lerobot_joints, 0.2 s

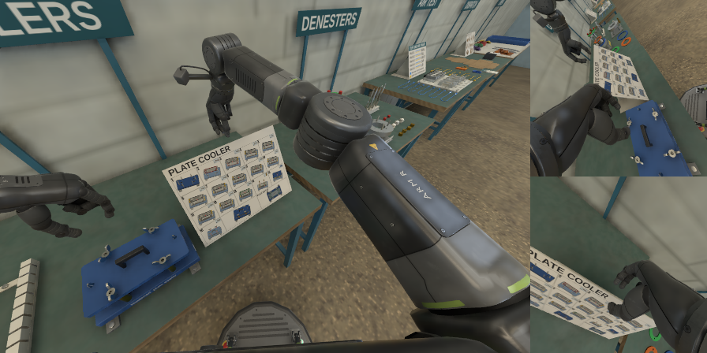R joints 100 -15 -79 27 84 -81 8, 579 111 314, -22 -15 -96, 79 55 -27, 36, tips 15 21 124, 23 72 125, 6 72 125, -10 40 66, -21 39 60. L joints 107 104 -82 133 113 -74 -14, 264 332 312, 0 -1 -100, -70 72 -1, 25, tips 15 -19 125, 15 -74 125, 7 -43 74, -10 -40 66, -22 -39 59. Torso joints 383. Base. Head -3 46. Camera 72 0 626, 69 -3 -72, -5 -100 0
{"right_j1.pos": 99.5, "right_j2.pos": -15.2, "right_j3.pos": -78.9, "right_j4.pos": 26.9, "right_j5.pos": 83.9, "right_j6.pos": -80.8, "right_j7.pos": 7.6, "right_grip.pos": 37, "right_thumb_x.pos": 15.1, "right_thumb_y.pos": 21.3, "right_thumb_z.pos": 124.1, "right_index_x.pos": 23.3, "right_index_y.pos": 72.4, "right_index_z.pos": 124.8, "right_middle_x.pos": 6.2, "right_middle_y.pos": 72.0, "right_middle_z.pos": 125.1, "right_ring_x.pos": -9.6, "right_ring_y.pos": 40.1, "right_ring_z.pos": 65.9, "right_little_x.pos": -21.4, "right_little_y.pos": 39.0, "right_little_z.pos": 59.8, "left_j1.pos": 106.9, "left_j2.pos": 104.3, "left_j3.pos": -82.2, "left_j4.pos": 133.3, "left_j5.pos": 113.4, "left_j6.pos": -74.1, "left_j7.pos": -14.2, "left_grip.pos": 26, "left_thumb_x.pos": 15.4, "left_thumb_y.pos": -19.1, "left_thumb_z.pos": 124.5, "left_index_x.pos": 15.1, "left_index_y.pos": -74.4, "left_index_z.pos": 125.3, "left_middle_x.pos": 6.6, "left_middle_y.pos": -43.3, "left_middle_z.pos": 73.7, "left_ring_x.pos": -9.7, "left_ring_y.pos": -40.0, "left_ring_z.pos": 65.9, "left_little_x.pos": -21.6, "left_little_y.pos": -39.4, "left_little_z.pos": 59.5, "t1.pos": 382.8, "forward.pos": 0.0, "left.pos": 0.0, "turn_left.pos": 0.0, "pan.pos": -2.7, "tilt.pos": 46.1}

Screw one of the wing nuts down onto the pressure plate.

{"right_j1.pos": 100.8, "right_j2.pos": -16.8, "right_j3.pos": -78.1, "right_j4.pos": 23.5, "right_j5.pos": 84.0, "right_j6.pos": -81.7, "right_j7.pos": 5.9, "right_grip.pos": 38, "right_thumb_x.pos": 15.0, "right_thumb_y.pos": 20.7, "right_thumb_z.pos": 124.1, "right_index_x.pos": 23.3, "right_index_y.pos": 72.8, "right_index_z.pos": 124.7, "right_middle_x.pos": 6.2, "right_middle_y.pos": 72.6, "right_middle_z.pos": 125.1, "right_ring_x.pos": -9.6, "right_ring_y.pos": 40.1, "right_ring_z.pos": 65.6, "right_little_x.pos": -21.4, "right_little_y.pos": 39.4, "right_little_z.pos": 59.2, "left_j1.pos": 107.0, "left_j2.pos": 104.3, "left_j3.pos": -82.1, "left_j4.pos": 133.4, "left_j5.pos": 113.4, "left_j6.pos": -74.1, "left_j7.pos": -14.1, "left_grip.pos": 26, "left_thumb_x.pos": 15.5, "left_thumb_y.pos": -19.2, "left_thumb_z.pos": 124.5, "left_index_x.pos": 15.0, "left_index_y.pos": -74.5, "left_index_z.pos": 125.1, "left_middle_x.pos": 6.6, "left_middle_y.pos": -44.0, "left_middle_z.pos": 73.1, "left_ring_x.pos": -9.7, "left_ring_y.pos": -39.9, "left_ring_z.pos": 65.9, "left_little_x.pos": -21.4, "left_little_y.pos": -39.5, "left_little_z.pos": 59.5, "t1.pos": 382.7, "forward.pos": 0.0, "left.pos": 0.0, "turn_left.pos": 0.0, "pan.pos": -2.8, "tilt.pos": 46.0}
